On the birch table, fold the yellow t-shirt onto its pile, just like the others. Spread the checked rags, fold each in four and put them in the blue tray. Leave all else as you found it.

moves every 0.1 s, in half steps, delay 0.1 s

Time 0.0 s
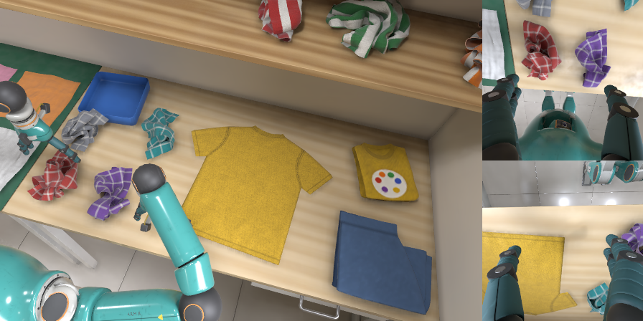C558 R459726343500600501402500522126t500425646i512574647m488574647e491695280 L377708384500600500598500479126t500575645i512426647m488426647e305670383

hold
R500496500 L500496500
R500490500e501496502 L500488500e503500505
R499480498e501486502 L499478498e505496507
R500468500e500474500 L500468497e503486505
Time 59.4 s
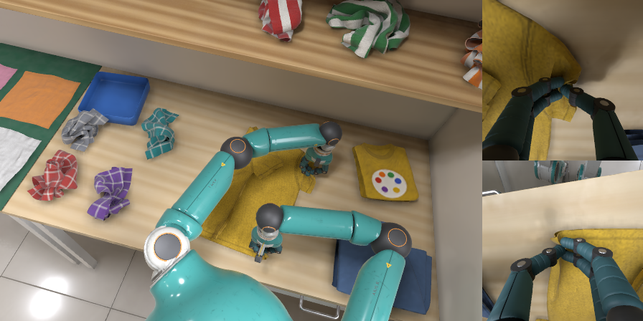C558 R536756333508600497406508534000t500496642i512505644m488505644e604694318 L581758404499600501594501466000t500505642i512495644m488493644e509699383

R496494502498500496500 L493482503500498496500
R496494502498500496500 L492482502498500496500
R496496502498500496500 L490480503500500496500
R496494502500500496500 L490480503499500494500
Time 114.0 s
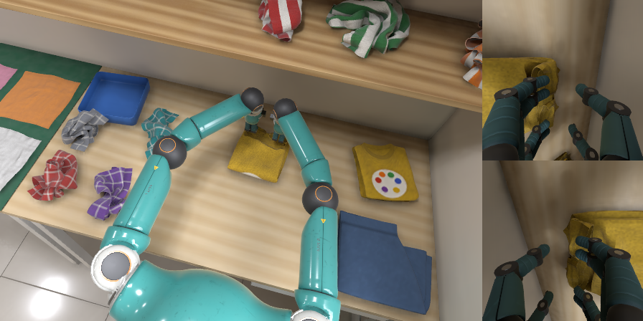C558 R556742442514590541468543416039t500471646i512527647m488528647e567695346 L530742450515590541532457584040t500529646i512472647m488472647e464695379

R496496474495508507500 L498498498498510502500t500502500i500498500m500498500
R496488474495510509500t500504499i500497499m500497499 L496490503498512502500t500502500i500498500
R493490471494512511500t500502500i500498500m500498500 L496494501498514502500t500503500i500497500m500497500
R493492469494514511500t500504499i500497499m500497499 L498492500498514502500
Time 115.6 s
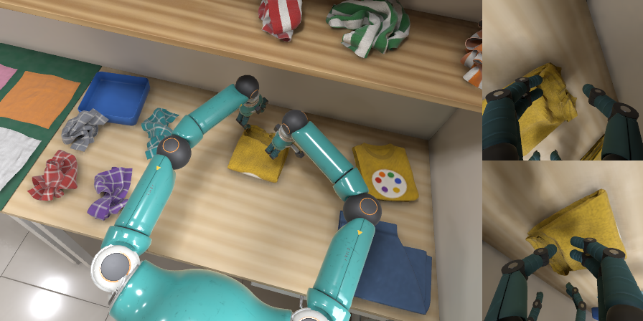C558 R549738415496596528421514440020t500482644i512520646m488518646e591692336 L528738450518594529575467558064t500541646i512460647m488460647e468694378

R493500481496524515500t500501500i500498500m500499500 L501500496501524508500t500504500i500496500m500496500
R491502481498524512500t500508497i500493498m500493498 L501502494501524508500
R487502484500526512500t500499500i500499500m500500501 L503502493504526510500t500504500i500496500m500496500
R485504484500528514500t500503500i500498500m500498500 L505502491504528510500
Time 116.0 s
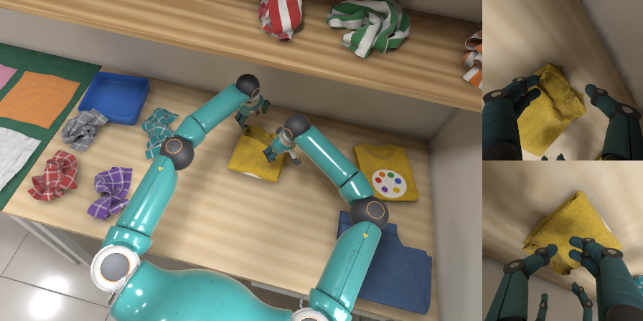C558 R548738411491596527411505455011t500487643i512515645m488514645e595693334 L528738448518595527586472542071t500545646i512456647m488456647e469693377

R486506486500528514500t500498502i500500501m500500501 L508502489504528510500t500503500i500496500m500496500
R482506487502528514500t500501500i500499500m500498499 L510502486506528511500t500502500
R480506489502530514500t500507497i500494498m500493498 L510504484506528511500t500503500i500497500m500497500
R478508489502530512500t500500501i500501500m500501500 L510506484506528511500
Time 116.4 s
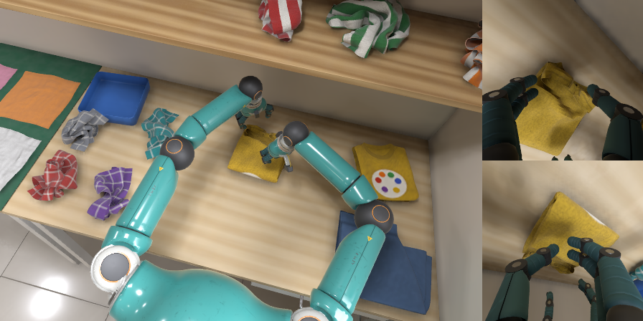C558 R544739408487594531403495475011t500486645i512515646m488514646e598695333 L530738446516595527595478522078t500548646i512453647m488453647e469693377

R478508491504530512500t500504499i500497499m500497499e507500495 L512506484506528511500t500504500i500497500m500497500
R477510494504530512500t500498502i500500502m500500502e504502497 L513506482506528509500
R477510496504530512500t500500501i500498501m500498501e500502500 L513506482506526509500t500503500i500496500m500496500
R477510496504528512500i500498501 L513506482506526511500t500502500
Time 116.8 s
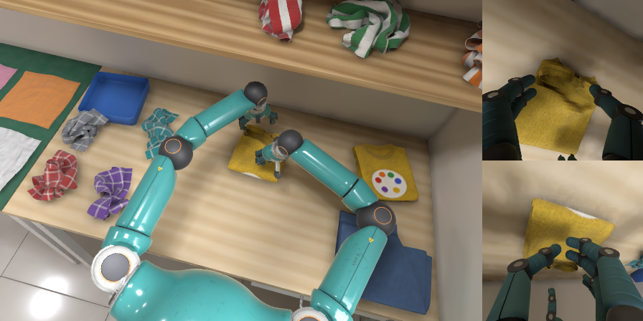C558 R540741407487592536401488495006t500489644i512513645m488511645e599695332 L532740443514595528599484503084t500551646i512450647m488450647e468694378

R479512495504528512500t500505499i500497499m500497499 L513510482506526511500t500503500i500497500m500497500
R479510497504526510500t500514494i500490496m500490496 L514506484506524509500
R480510499503524508500t500504500i500496500m500496500 L512506486505522507500t500502500i500498500m500498500
R482510501503522508500t500501502 L510506486505520507500i500498500
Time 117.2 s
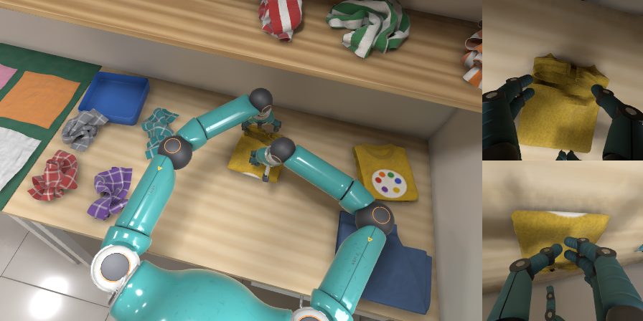C558 R535743406487590542403480515000t500494643i512509645m488508645e598696333 L535741439512595530598493484090t500554646i512447647m488447647e467694378

R484508501503520508500i500499502m500499502 L508506487505518507500t500502500i500498500m500498500
R486508500503518506500i500497501m500498501 L508504489503518508500
R488506502503516504500t500507497i500495498m500494498 L509504491503514506500
R494504501t500517490i500487493m500486493 L505504493502508502500
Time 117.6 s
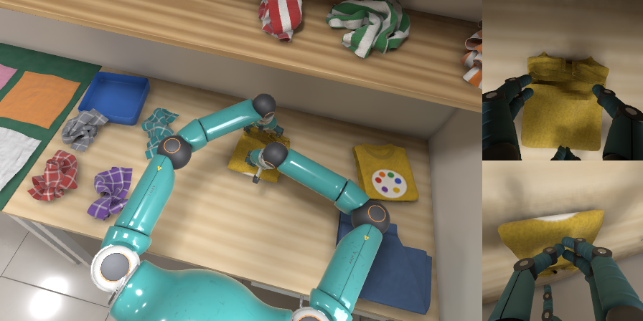C558 R531745406490588546408474530000t500495645i512506647m488505647e596698335 L537742436511594532595500468094t500556646i512445647m488445647e467694378

R498500500500502502500t500523486i500482490m500481490
R500500500t500520488i500484492m500484491
Rt500513493i500490496m500489495
Rt500505497i500496499m500495498
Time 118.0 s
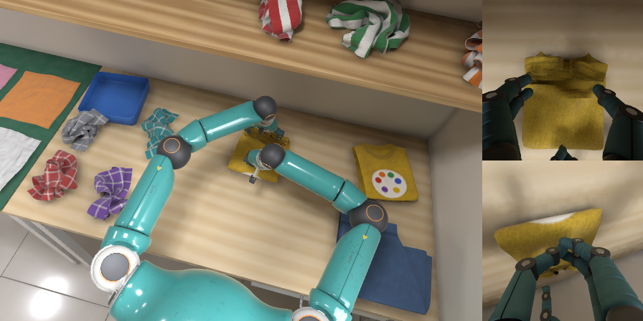C558 R530745407490588547409473532000t500499643i512503645m488502645e596698335 L538743435512594533594500466094t500556646i512445647m488445647e467694378

Rt500499500i500501500m500501500
R498500500t500498500i500502500m500501500 L498500500
R494500501i500501500 L492500501 B500500498
R486500502500498500500 L484500503500498500500 B501499494
R480500501500496500500 L476500504500496500500 B502499491
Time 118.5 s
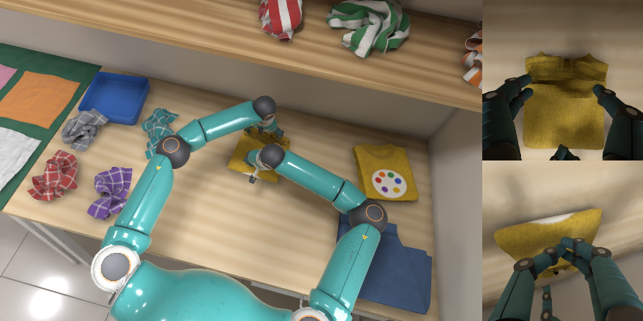C558 R530745407490588547409473532000t500496644i512505646m488504646e595698334 L537743435512594533594500466094t500556646i512445647m488445647e466694379

R474500502500496500500 L470500505500494500500 B502498489
R468500506500496500500 L462500505500494500500 B503498487
R462500505500494500500 L456500504500494500500 B503498485
R458500504500492500500 L453500507500494500500 B503498482
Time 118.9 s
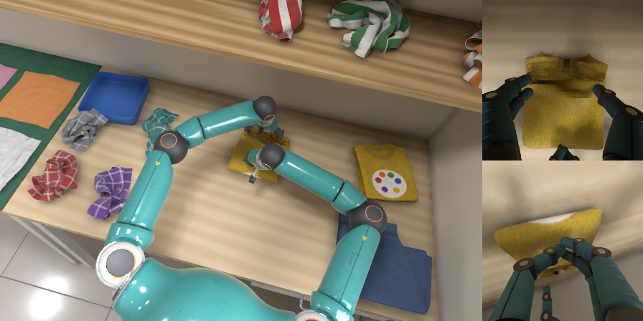C558 R530745407490588547409473532000t500496644i512505646m488504646e595699334 L538743435512594533594500466094t500557646i512445647m488445647e464693383

R454500503500492500500e471494516 L447500509498492500500 B503497481
R452500505500492500500 L442498507500492500500 B504497479
R450500506500492500500 L440500506500492502500e442492508 B504497478
R446500506500490500500i500499500 L438500508500490502500e444488506 B504497477
